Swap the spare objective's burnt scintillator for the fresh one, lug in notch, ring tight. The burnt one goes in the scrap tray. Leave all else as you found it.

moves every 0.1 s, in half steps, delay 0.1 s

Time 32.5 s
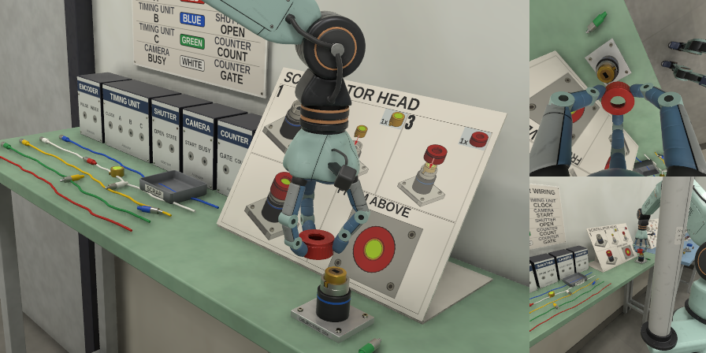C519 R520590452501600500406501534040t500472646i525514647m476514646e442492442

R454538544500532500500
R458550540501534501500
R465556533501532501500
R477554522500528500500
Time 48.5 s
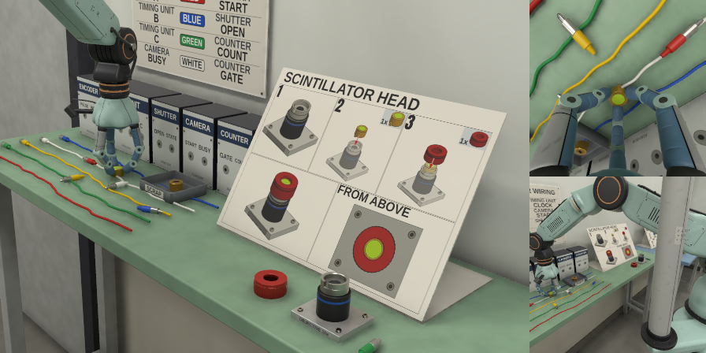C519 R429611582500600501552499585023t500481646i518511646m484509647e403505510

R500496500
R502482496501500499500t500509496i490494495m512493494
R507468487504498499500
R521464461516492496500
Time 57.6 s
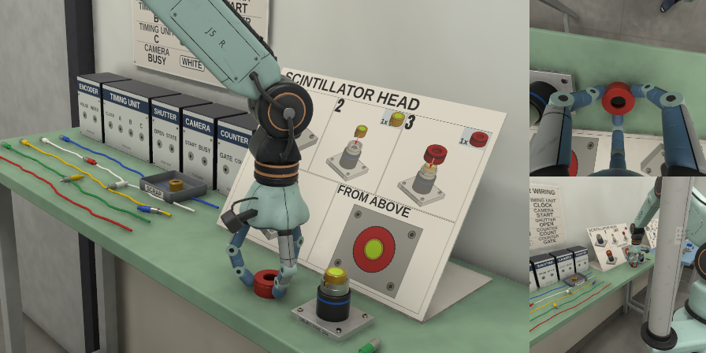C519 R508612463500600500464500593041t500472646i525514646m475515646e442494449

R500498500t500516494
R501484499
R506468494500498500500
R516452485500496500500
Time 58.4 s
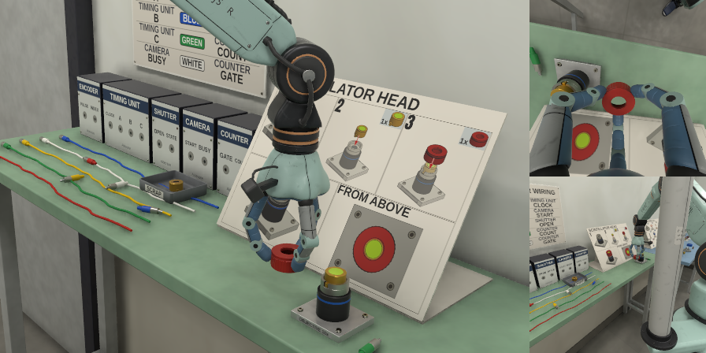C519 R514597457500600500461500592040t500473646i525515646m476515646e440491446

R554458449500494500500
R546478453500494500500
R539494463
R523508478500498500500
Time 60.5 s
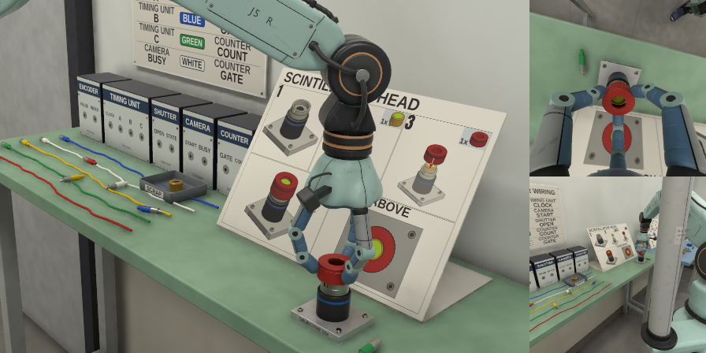C519 R528596444500600500456500590040t500473646i525515646m476515646e447501439

R500504500
R500502500
hold
R500502500
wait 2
R500502500500512500500
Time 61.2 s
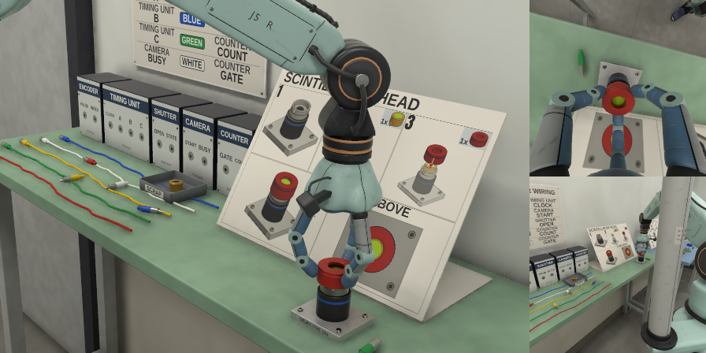C519 R528597444500600500456500590040t500473646i525515646m476515646e448502439

R499502501500530500500
R499502501500552500500t500515494m518487491
R499502501500572500500
R499502501500590500500
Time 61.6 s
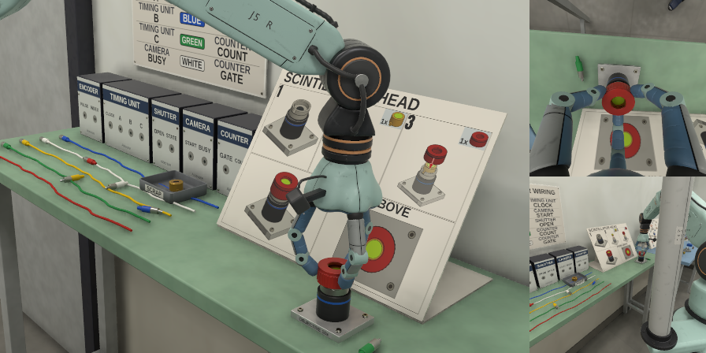C519 R528597444500600500477500597040t500473646i525514646m476515646e447502439

R500502500500606500500
R500502500500612500500
R499502501499610499500
R499502501499610499500
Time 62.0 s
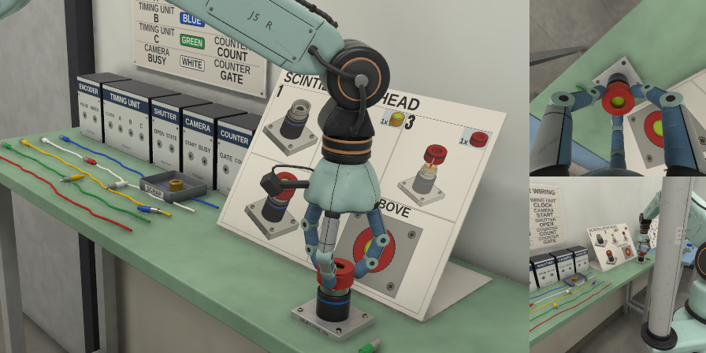C519 R528597444500600500549500587040t500473646i525514646m475514646e447502439

R499502501500610500500
R500502500501612499500
R500502500500608500500
R499502501500610500500
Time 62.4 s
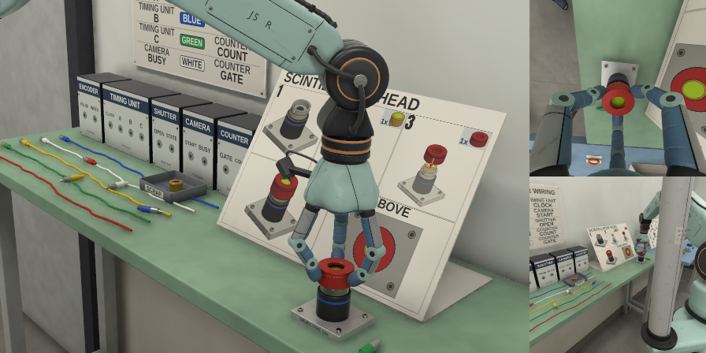C519 R528597444500600500597500523040t500473646i524514646m475514646e447501439

R500502503500610500500
R501502501499610499500i482488491m519489491
R501502501499610499500
R501502501500610500500
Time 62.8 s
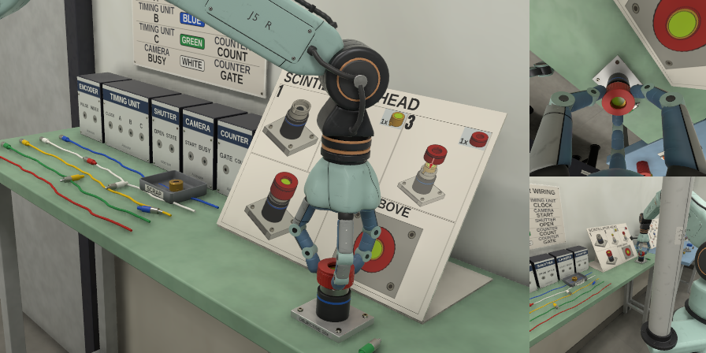C519 R528597444500600500583500444040t500473646i525514646m476514646e447501439

R501502501500612500500
R501502501500610500500
R501502501499610499500
R501502501499610499500
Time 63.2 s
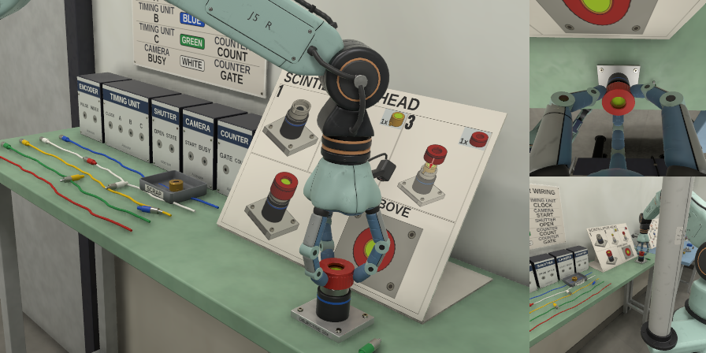C519 R528597445500600500514500401040t500473646i525514646m476515646e447501439

R503502500500610500500
R501502499500610500500m518487491
R501502499500610500500
R500502500500602500500
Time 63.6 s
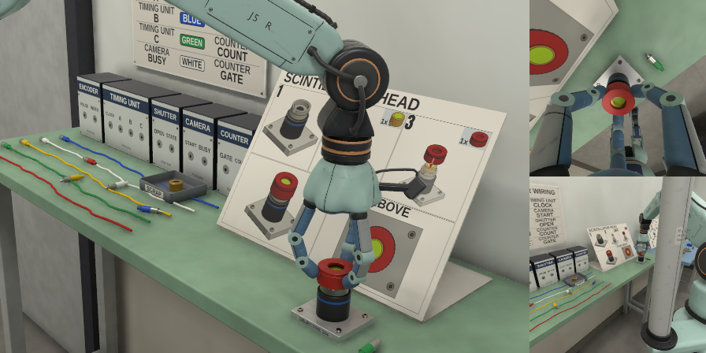C519 R528597445500600500437500422040t500473646i525514646m476515646e447501439

R500502500499584501500
R500502500499550501500
R500502500500518500500
hold
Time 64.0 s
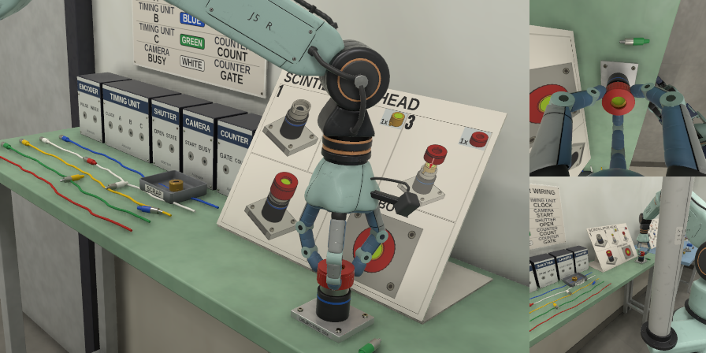C519 R528597444500600500404500472040t500473646i525514646m476515646e448502439

Ri481490491
Rt500512496i485492494m513490494
Rt500504499i495497499m505497499
R499500499500496500500t500499500i501500500m499501500
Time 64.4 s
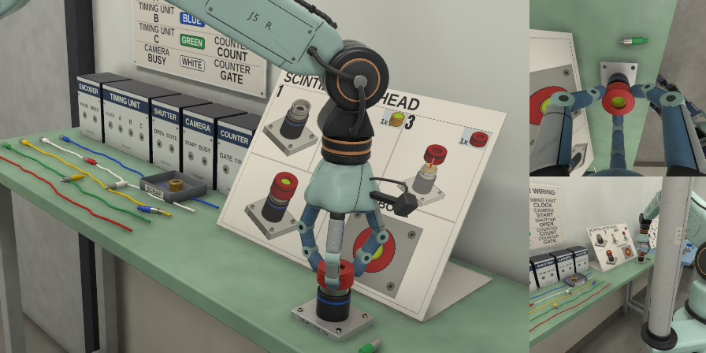C519 R528597444500600500404500473040t500473646i525514646m476514646e447501439

R499500499500486500500t500497500i503501500m497502500
R500502500499474501500t500496500i504502500m497502500
R500502500499452501500
R500500500500428500500i501501500
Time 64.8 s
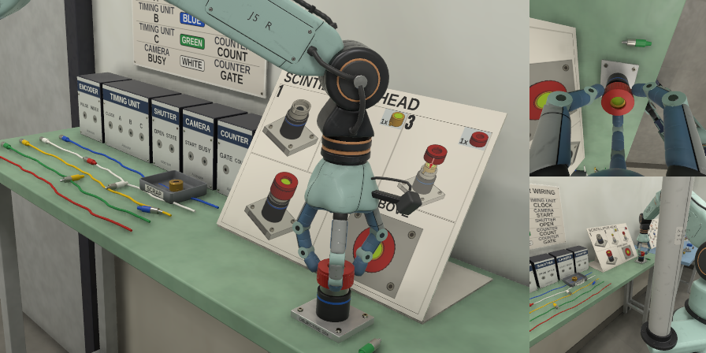C519 R528598444500600500409500459048t500469646i528516646m473516646e447501439

R500498500501408501500t500498500i501500500m499501500
R500500500501398501500t500498500i501501500m498501500
R500500500500392500500t500498500
R500500500500390500500
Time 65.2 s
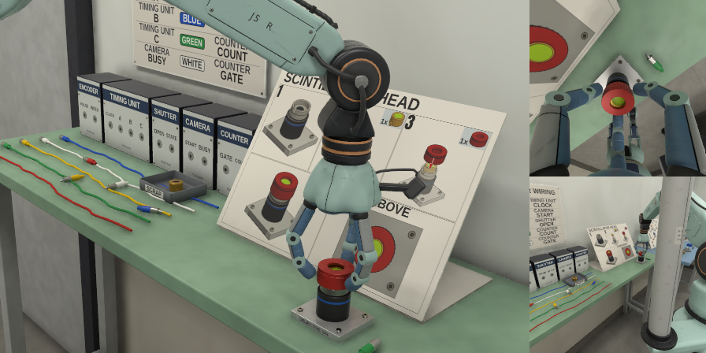C519 R528598444500600500456500410051t500466646i530517646m471517646e448502439

R500500500500388500500t500499500
R500500500501392501500
R500500500501390501500
R500500500500388500500
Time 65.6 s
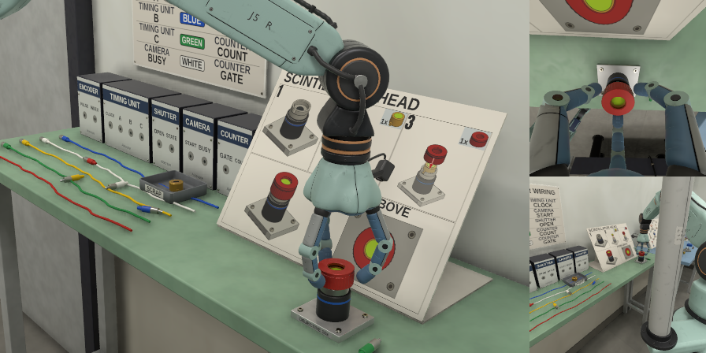C519 R528597444500600500537500407053t500465646i530517646m470518646e447501439

R500500500500388500500
R500500500501390501500
R500500500501388501500
R500500500500390500500
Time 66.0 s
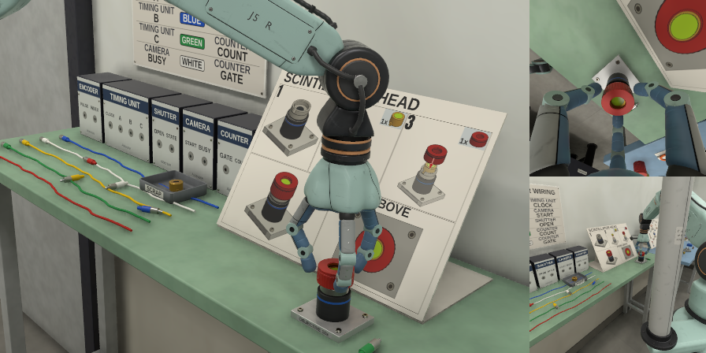C519 R528597444500600500594500465053t500465646i530517646m470518646e447501439

R500500500500388500500
R500500500500388500500
R500500500501388501500
R500500500501388501500
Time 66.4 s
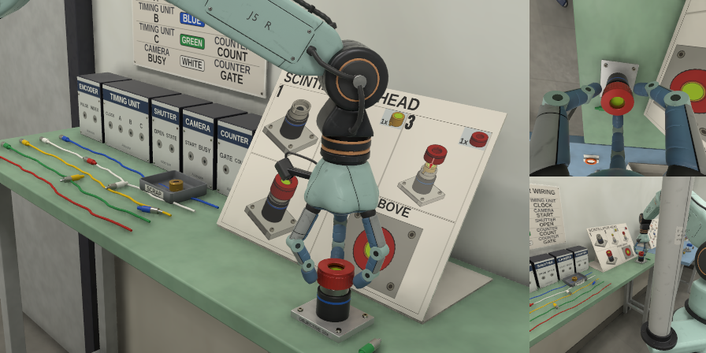C519 R528597444500600500589500546053t500465646i530517646m470518646e447501439

R500500500500392500500
R500500500500392500500
R500500500500390500500
R500500500500388500500
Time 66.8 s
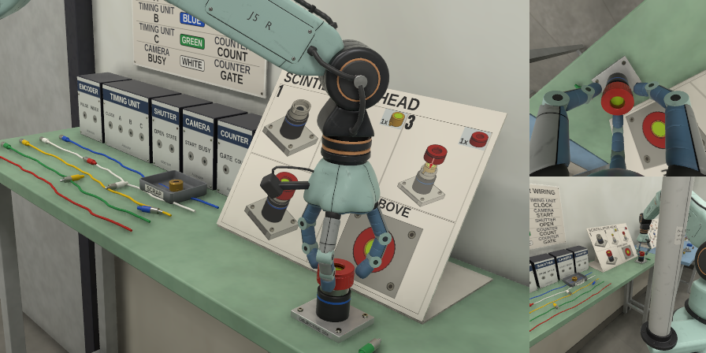C519 R528597444500600500526500597053t500465646i530517646m470518646e447501439

R500500500500392500500
R500500500500388500500
R500500500500392500500
R500500500500402500500
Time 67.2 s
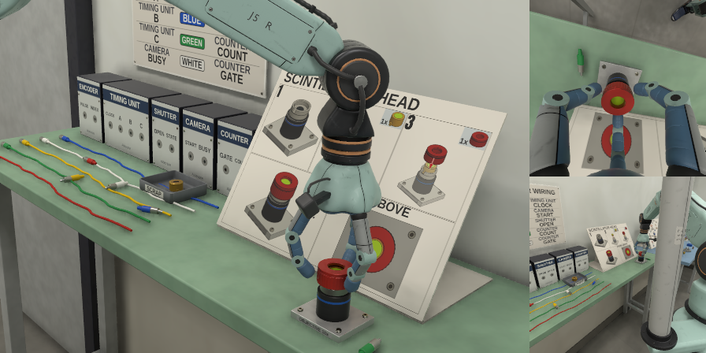C519 R528597444500600500447500585053t500465646i530517646m470518646e447501439

R500500500500440500500
R500500500500478500500
hold
hold
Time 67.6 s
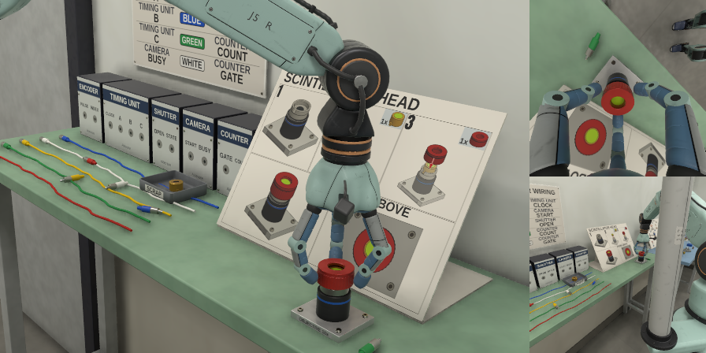C519 R528597444500600500419500559053t500465646i530517646m470518646e447501439

Rt500505500i497498500m503498500
R499500501500502500500
R499500501500504500500m503498500
R500500500500506500500t500505500i497498500m503498500
R500500500500514500500t500499500i497498501m503498501
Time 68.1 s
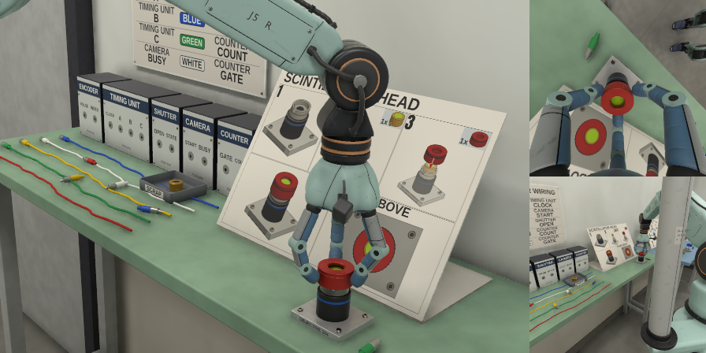C519 R528597444500600500420500560047t500469647i527516646m473516646e447501439

R500500500500526500500t500499500i497498501m503498501
R500500500500552500500t500504499i497499499m503498499
R500500500500578500500t500511497i490495496m510494496
R500502500500594500500t500517494i483491491m517490491
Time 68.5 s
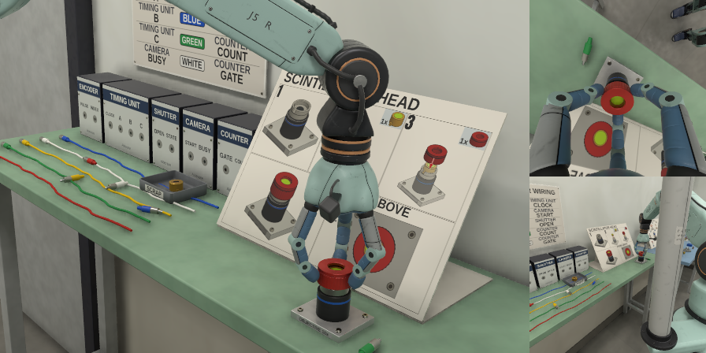C519 R528597445500600500436500577044t500469647i526514647m475515647e447501439

R500500500500604500500t500517493i481489490m519488490
R500500500500610500500t500516494
R500500500500612500500i482490492
R500498500500610500500
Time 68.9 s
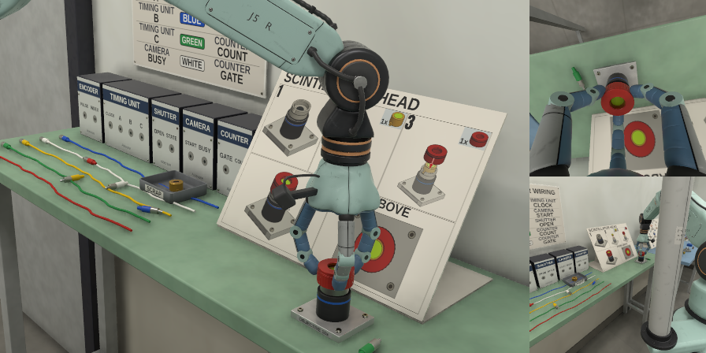C519 R528598444500600500506500600040t500472646i524513645m477515646e447501439

R499498501500612500500
R499500501500612500500
R500500500500612500500
R500498500500612500500
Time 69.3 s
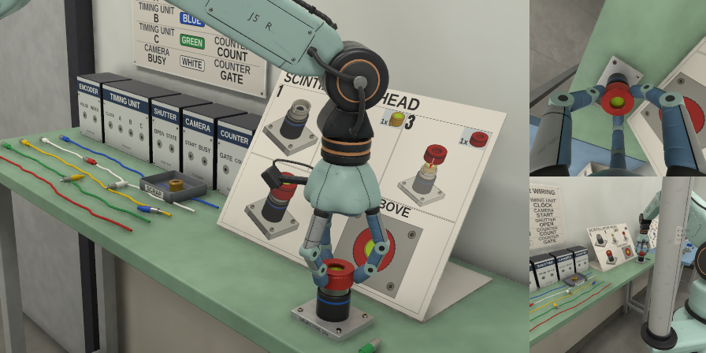C519 R528598444500600500578500563040t500472646i524514646m476515646e447501439

R499498501500610500500
R499500501500612500500
R500500500499610499500
R500498500499610499500
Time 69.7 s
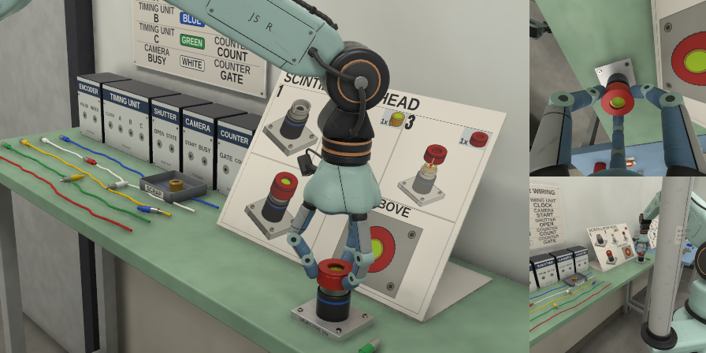C519 R528598444500600500599500485040t500472646i524514646m476515646e448502439

R500498500500612500500
R500500500500612500500
R499500501499612499500
R499498501499612499500
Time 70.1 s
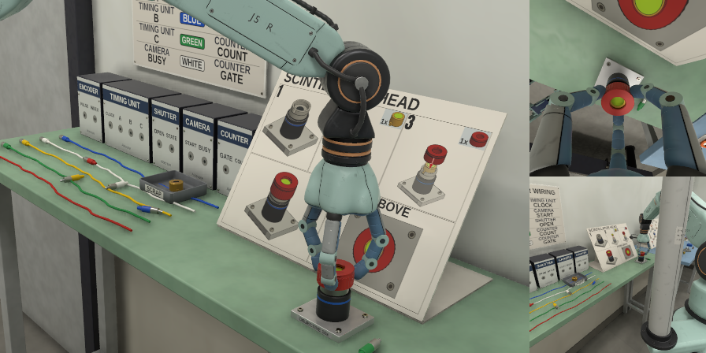C519 R528598444500600500556500417040t500472646i524514646m476515646e448502439

R500500500500612500500
R500500500500610500500
R500498500500610500500
R500500500499612499500
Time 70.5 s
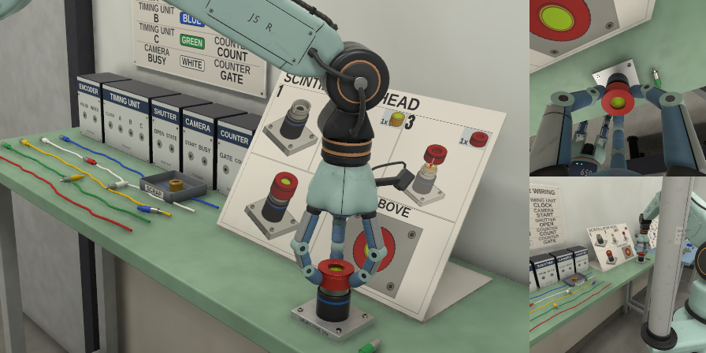C519 R528598444500600500477500403040t500472646i524514646m477515646e448502439

R499500501499610499500
R499498501500604500500
R500500500500592500500
R500500500500556500500
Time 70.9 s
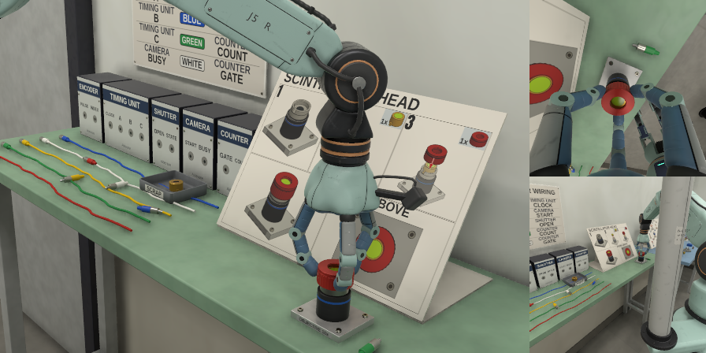C519 R528598444501600500413501450040t500472646i525514646m477515646e447501439

hold
hold
Rt500516494i481491492
Rt500512495i485493494m514491494
Rt500504499i495497499m505497499
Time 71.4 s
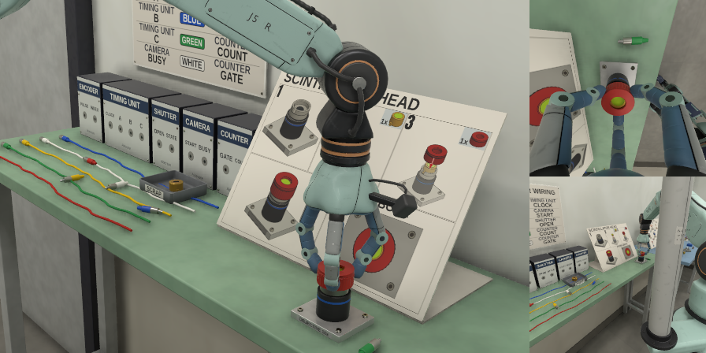C519 R528598444501600500404501473040t500472646i524514646m477515646e447501439

R499498501500496500500t500499500i501500500m499500500
R499500501500488500500t500497500i503501500m497501500
R500500500500474500500t500496500i504502500m496502500
R500500500499452501500
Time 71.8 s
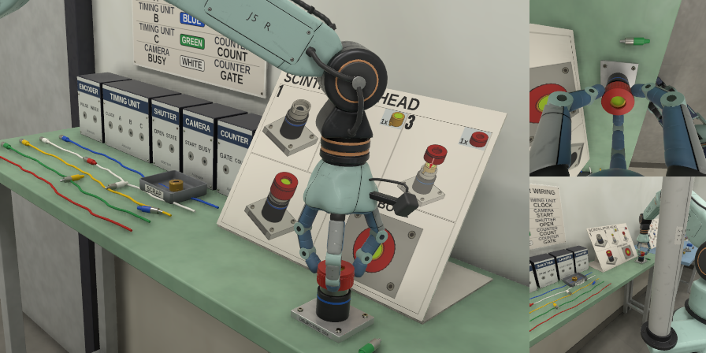C519 R528598445501600500406501466045t500470646i527515646m474516646e447501439

R500500500499430501500t500497500m498502500
R500500500501408501500m498501500
R499500499501396501500t500498500i501501500
R499500499500392500500m498500500
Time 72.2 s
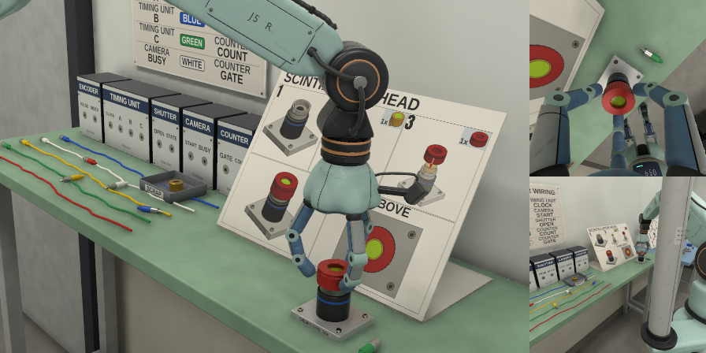C519 R528598445500600500439500421051t500466646i529516646m472518646e447501439

R500500500500388500500i501501500
R500500500501390501500
R500500500501390501500
R501500499500392500500
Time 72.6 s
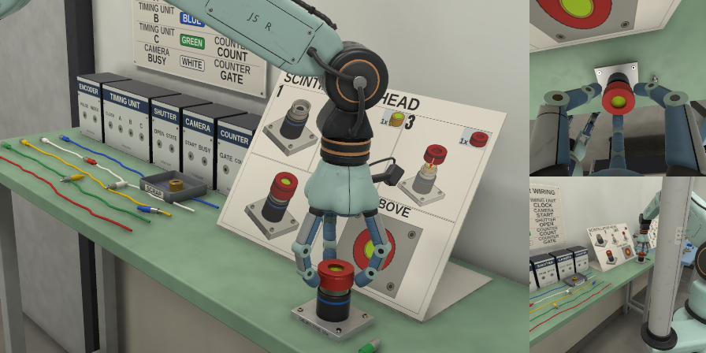C519 R527598444500600500518500402053t500465646i530517646m470518646e447501439

R500500500500390500500
R500500500500388500500
R500500500501390501500
R500500500501392501500
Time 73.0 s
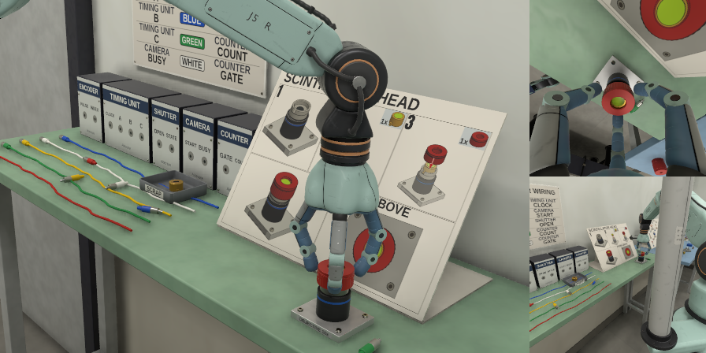C519 R528598444500600500585500447053t500465646i530517646m470518646e447501439

R500500500500390500500
R500500500500390500500
R500500500500390500500
R500500500501388501500
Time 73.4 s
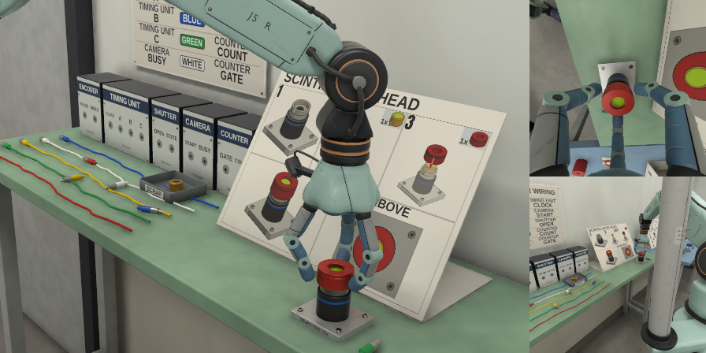C519 R528598444500600500596500527053t500465646i530517646m470518646e447501439

R500500500501392501500
R500500500500390500500
R500500500500390500500
R501500501500390500500
